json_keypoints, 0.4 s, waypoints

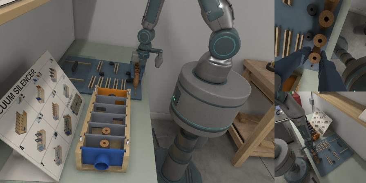R 378 -83 78, 0 0 -100, -99 -12 0, 29. Base. Camera 353 820 621, 2 -81 -58, -98 -12 14
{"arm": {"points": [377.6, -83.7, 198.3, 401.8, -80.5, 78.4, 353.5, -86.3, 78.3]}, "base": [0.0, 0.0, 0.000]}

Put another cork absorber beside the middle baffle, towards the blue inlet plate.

{"arm": {"points": [377.8, -83.8, 229.9, 387.8, -82.2, 109.9, 367.9, -84.6, 109.9]}, "base": [0.1, 0.1, 0.000]}
